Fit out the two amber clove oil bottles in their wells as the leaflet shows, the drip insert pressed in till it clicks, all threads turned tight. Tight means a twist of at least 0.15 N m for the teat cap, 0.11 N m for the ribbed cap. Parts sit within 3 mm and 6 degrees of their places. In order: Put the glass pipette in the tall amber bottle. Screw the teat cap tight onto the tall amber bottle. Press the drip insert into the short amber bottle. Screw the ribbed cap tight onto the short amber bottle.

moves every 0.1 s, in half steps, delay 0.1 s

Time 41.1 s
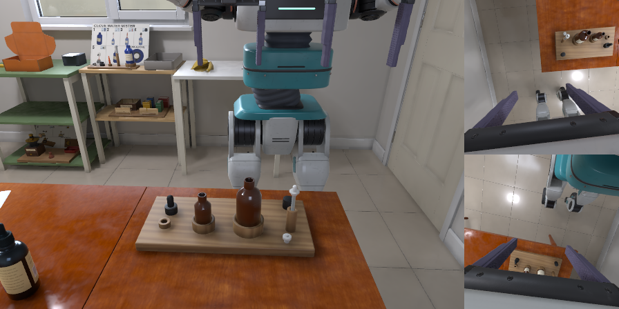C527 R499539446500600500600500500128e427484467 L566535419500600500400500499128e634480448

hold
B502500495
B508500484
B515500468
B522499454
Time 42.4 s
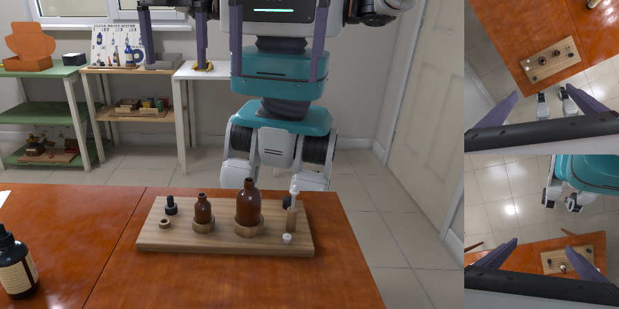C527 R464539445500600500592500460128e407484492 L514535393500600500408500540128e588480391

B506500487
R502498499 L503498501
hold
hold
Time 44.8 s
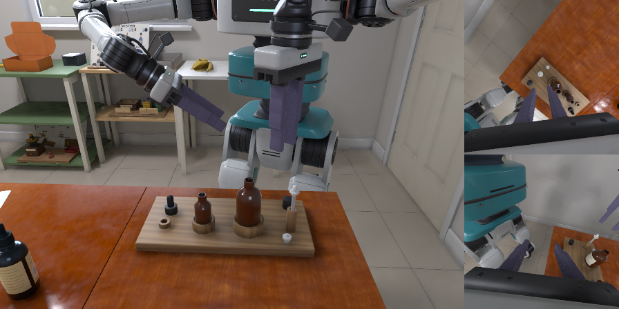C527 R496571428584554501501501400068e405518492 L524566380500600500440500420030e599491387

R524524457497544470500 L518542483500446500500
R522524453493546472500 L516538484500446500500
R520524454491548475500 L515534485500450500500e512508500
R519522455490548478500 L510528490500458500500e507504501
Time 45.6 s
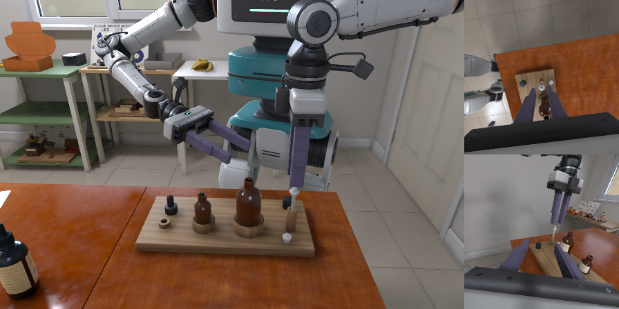C527 R506582409573522436434501425068e412545509 L529578375500600500495500400030e602496386

R521512479495538496500 L500502500
R516506487497528499500 L500500500
R510504492497518499500
hold
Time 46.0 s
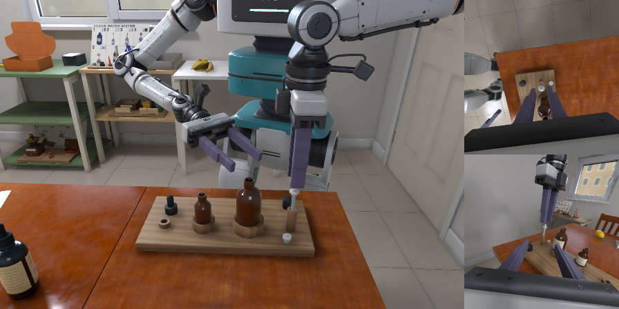C527 R509585406558519421419500441068e420557514 L529578375500600500495500400030e602496386

hold
hold
hold
L500514500
L500526500
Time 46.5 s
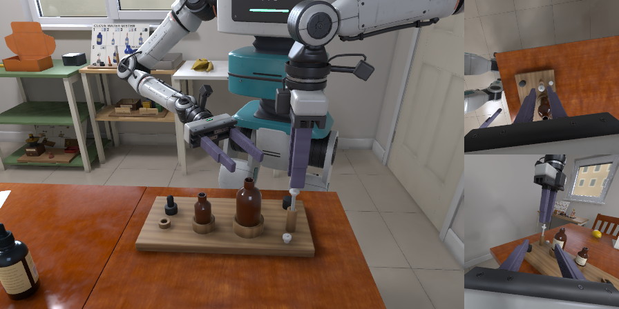C527 R509585406558519420419500441068e421558514 L529578375500600500495500400030e602496386

L501526502
L501520502
hold
L498504501
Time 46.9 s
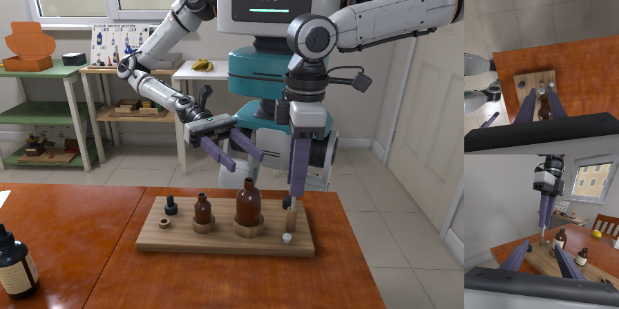C527 R509585406558519420419500441068e421558514 L529583376500600500495500400030e601498386

hold
L500500500500500500470
hold
hold
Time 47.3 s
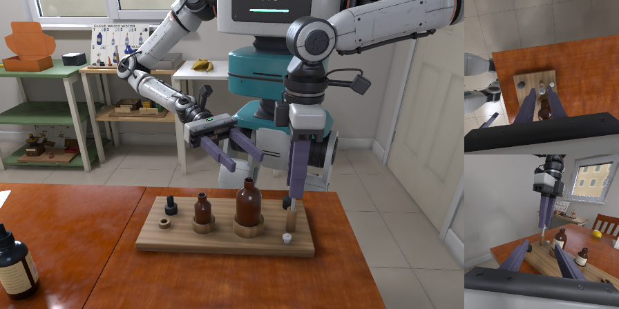C527 R509585406558519420419500441068e421558514 L529583376500600500495500400030e601499386

hold
hold
hold
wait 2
L500484500500490500500
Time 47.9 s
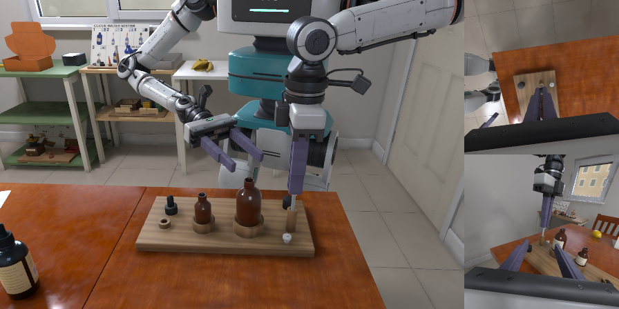C527 R509585406558519420419500441068e421558514 L529583376500600500495500400007e601498386

L500464500500480500500
L500434500498466501500
L498408501500454500500
L489394501502448499500e489444509
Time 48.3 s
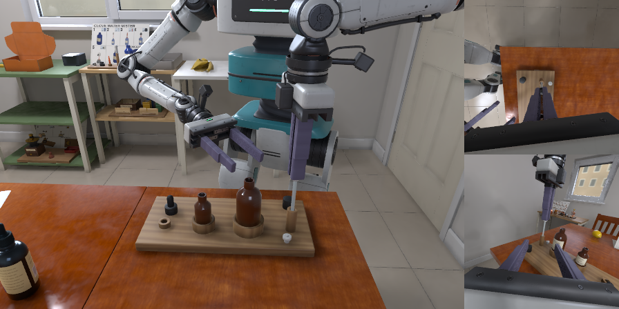C527 R509585406558519420419500441068e421558514 L529573376499600499515499401007e603495387

L473394501502446499500
L454410503499446498500
L440432503499446498500
L431468504500446500500
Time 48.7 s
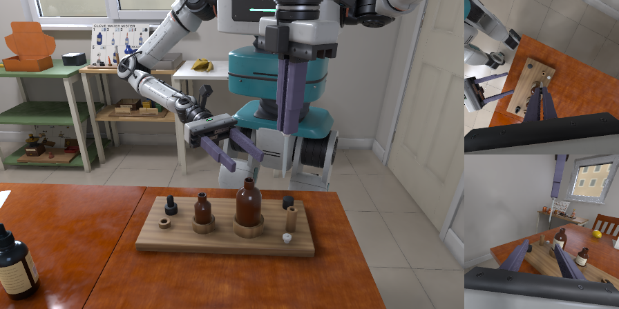C527 R509585406558519420419500441068e421558514 L520550376500600500558500418007e594482388

L431500504501450502500
L449520503498462501500
L469524501498474501500
L484516500
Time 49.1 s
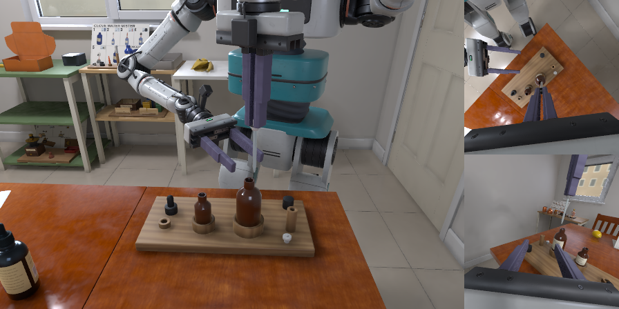C527 R509585406558519420419500441068e421558514 L508552377501600500579499439007e582482389

hold
hold
L503500501500500500500
hold
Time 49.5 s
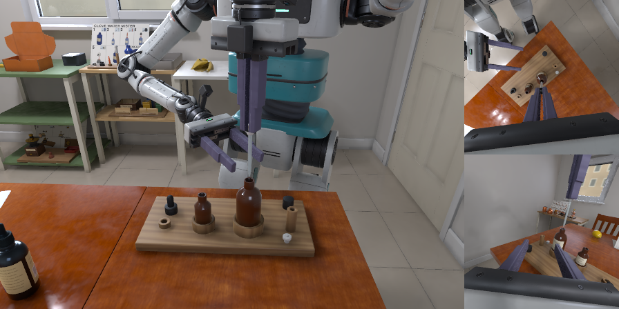C527 R509585406558519420419500441068e421558514 L508553377500600500580500440007e582482388

hold
hold
L500510500
L500524500
L502546499
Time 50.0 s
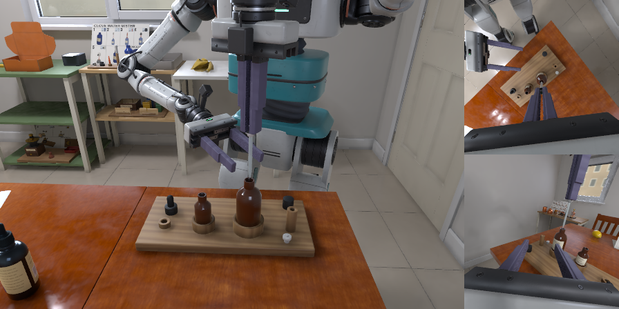C527 R509585406558519420419500441068e421558514 L508555377500600500580500440007e582483388

L499562498
L500572500
L500572500
L500558500
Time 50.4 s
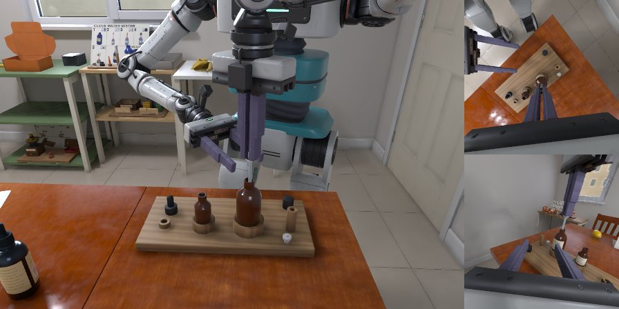C527 R509585406558519420419500441068e421558514 L508570377500600500580500440007e581490386

L500542500
L500528500e497506499
L500518500
hold
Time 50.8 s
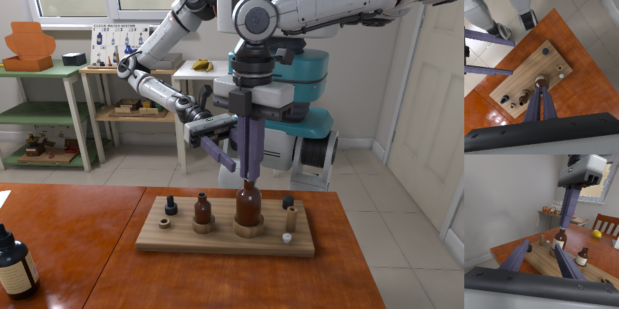C527 R509585406558519420419500441068e421558514 L508577377500600500580500440007e581493386

L500502500500500500513
hold
hold
hold
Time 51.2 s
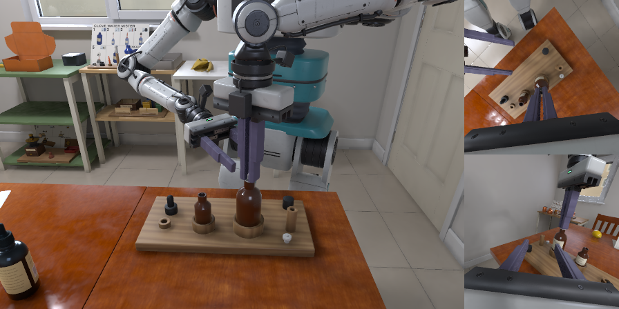C527 R509585406558519420419500441068e421558514 L508577377500600500580500440020e581493386

hold
hold
L493486499500490500500
L479472500501480502500
L449468503500466500500
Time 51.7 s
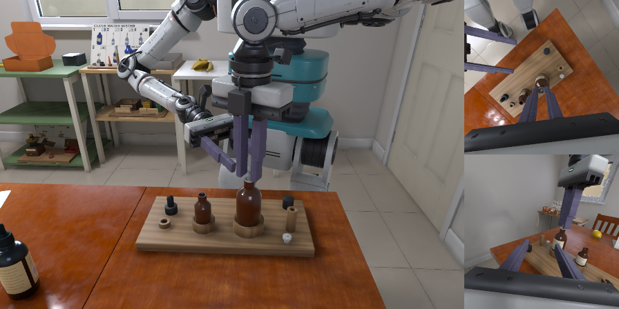C527 R509585406558519420419500441068e421558514 L507575377500600500583500444020e580492386

L422476507500454500500
L401498516500448500500
L397522525500446500525
L404542533500446500500
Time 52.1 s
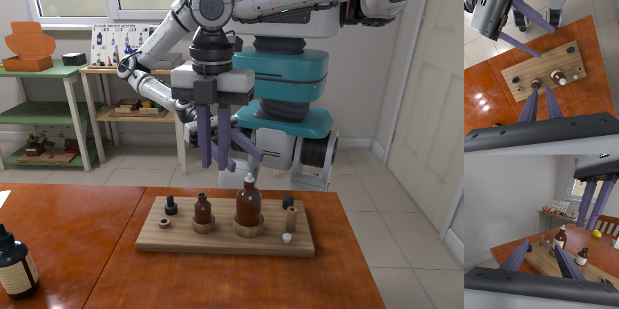C527 R509585406558519420419500441068e421558514 L486574380500600500598500481020e559493391

L411558538498446501500
L424570540498446501500
L438572537498448501500
L461560524498460501500
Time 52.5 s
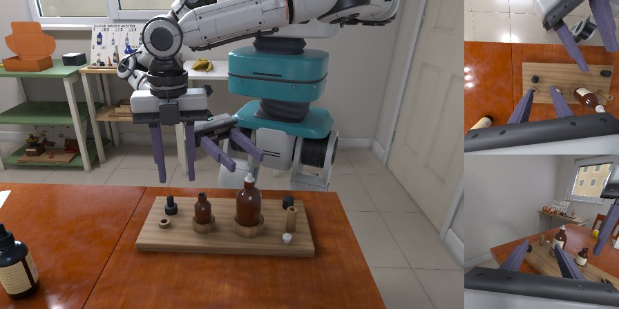C527 R509585406558519420419500441068e421558514 L470587389501600501598499522045e541503400

L480540513499476503500
L493520504499488503500
hold
R500500500
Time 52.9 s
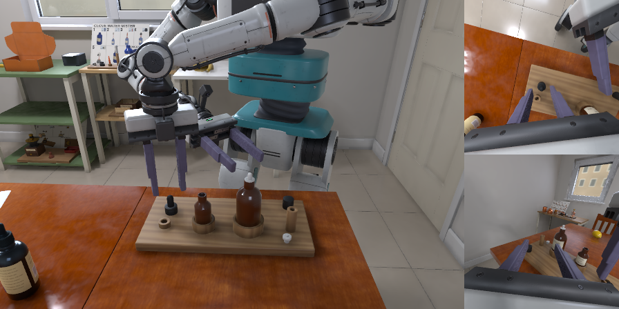C527 R509585406558519420419500441068e421558514 L467593391500600500594500534045e539506402

hold
L500500500
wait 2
L500514500
L500532500
L500548500
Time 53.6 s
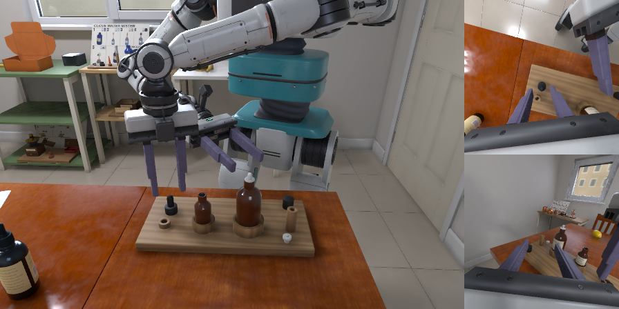C527 R509585406558519420419500441068e421558514 L467594390500600500594500533045e539507402

L500554500
L500542500
L499526498
L499512498
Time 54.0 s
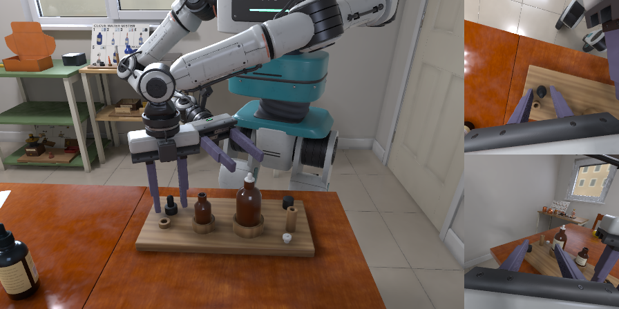C527 R509585406558519420419500441068e421558514 L467605390500600500594500533045e537514404

hold
hold
L500500500500500500460
L500500500500500500460
L501500502500500500460
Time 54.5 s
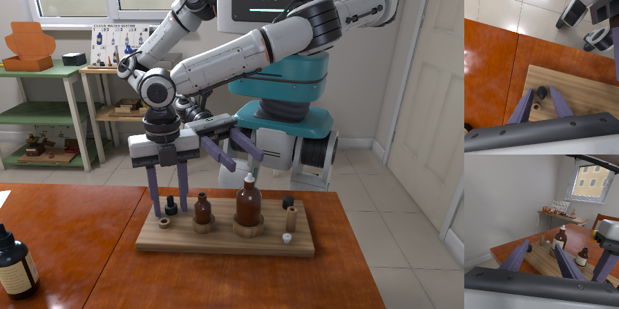C527 R509585406558519420419500441068e421558514 L467606390500600500594500533045e537514404

hold
L502498499500500500474
hold
L500500500
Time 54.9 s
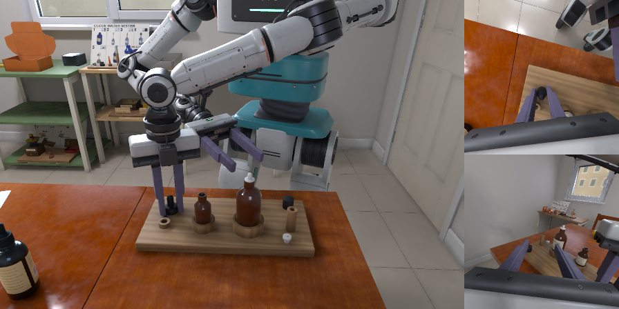C527 R509585406558519420419500441068e421558514 L467606390500600500594500533026e537514404

hold
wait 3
L502488499500494500500
L507472496500484500500
L521448493500470500500
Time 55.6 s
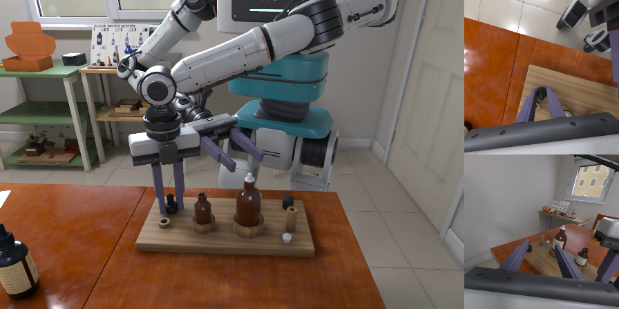C527 R509585406558519420419500441068e421558514 L468603390500600500592500538026e538512403

R499500498 L535430490502460499500
R493502492501504502500 L546418484502454499500
R487504480504508503500 L557416482502450499500e556426469
R479508462505514504500 L565420480502448499500e562430472
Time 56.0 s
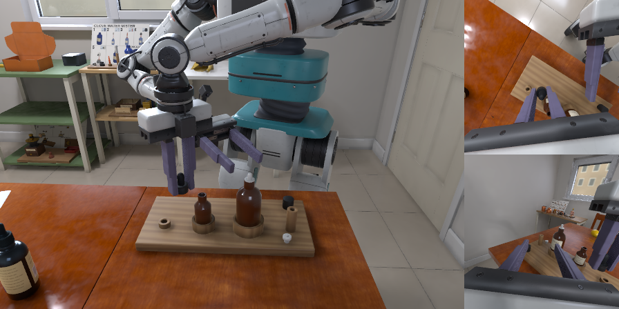C527 R507585403555520419417500444068e420557513 L477586387499600500574501567026e549498395

R473516444507520505500 L571428479502448499500
R482520430506518503500e517514447 L578438475501450497500
R496522422504514503500e528520439 L585448471501450497500
R511520425504510503500e531518437 L587470472502450499500
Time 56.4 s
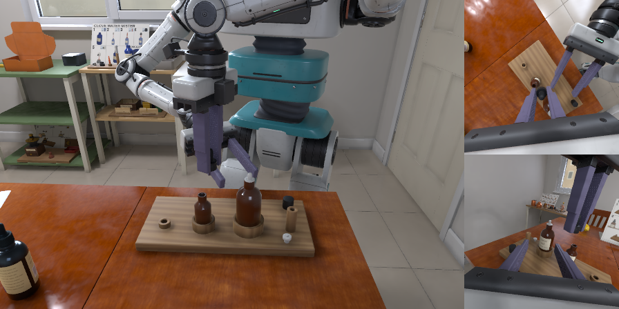C527 R504589389544525414411500455068e424560502 L494572381500600499543501590026e566485390

R519518435 L582488475502454499500
R521516452 L560502480502466499500
R516512466 L536508487501480497500
R511506475 L515506494501492497500
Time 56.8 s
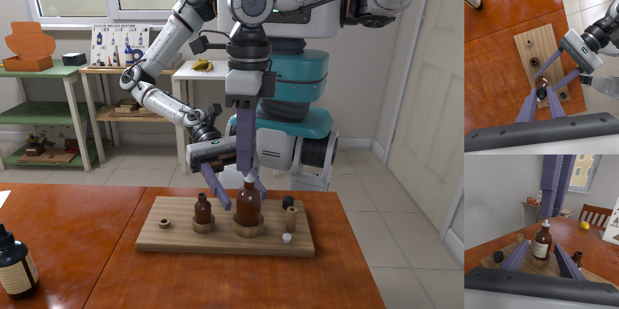C527 R508592377542526413410500456068e430562491 L507571377500600500518500598026e578483389

R508506482 L504502500
R505504488 L500502500500500500500
hold
L500500500
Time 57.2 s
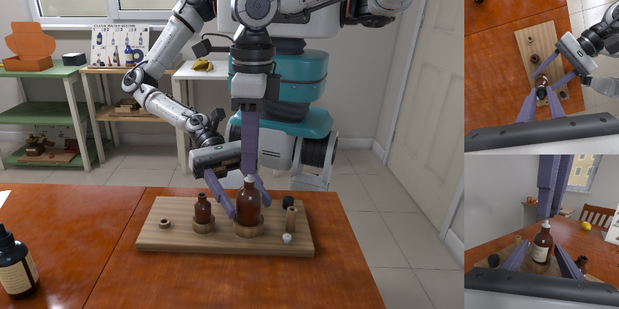C527 R509593375542526413410500456068e431563489 L508572377500600500517500599026e579483389

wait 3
L500510500
R497500499500500500460 L502520499
R497500499500500500460 L502528499
R500500500500500500460 L500532500
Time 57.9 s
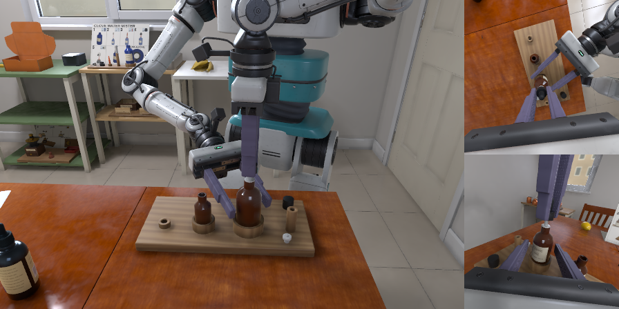C527 R509593375542526413410500456068e431563489 L508575377500600500517500599026e578485388

L498526501
L500516500498502501500
R500500500500500500460 L500508500498514501500
R500500500500500500490 L500502500500530500500
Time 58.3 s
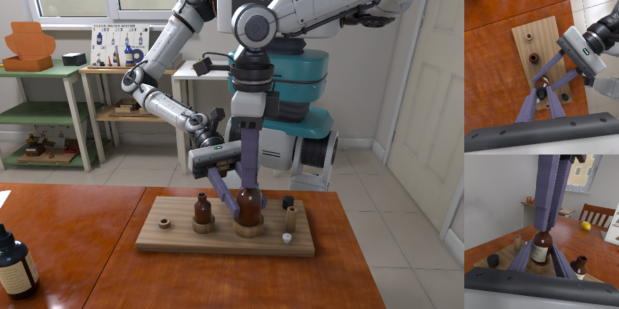C527 R509593375542526413410500456048e431563489 L508579377500600500519500598026e578487388

R500500500500500500490 L500504500500548500500
R500500500500500500490 L500504500500566500500
L500504500500584500500
L500504500500598500500
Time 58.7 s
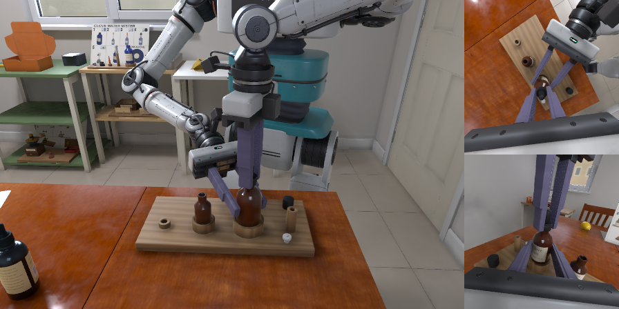C527 R509593375542526413410500456048e431563489 L508579377500600500557500582026e579489387

L500504500500604500500
L500504500500606500500
L500504500500606500500e503508498
L500504500500606500500
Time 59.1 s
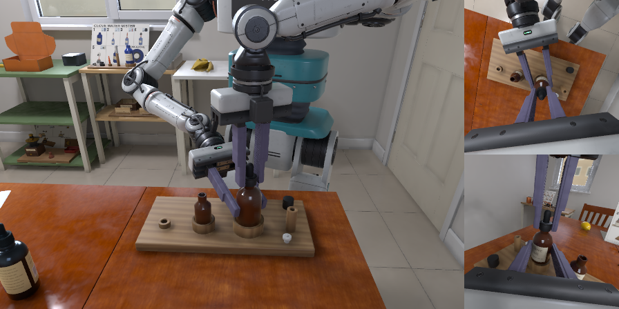C527 R509593375542526413410500457048e431563489 L508579377500600500598500518026e580491386

L500504500500604500500
L500504500500604500500
L500504500500606500500
L500504500500606500500
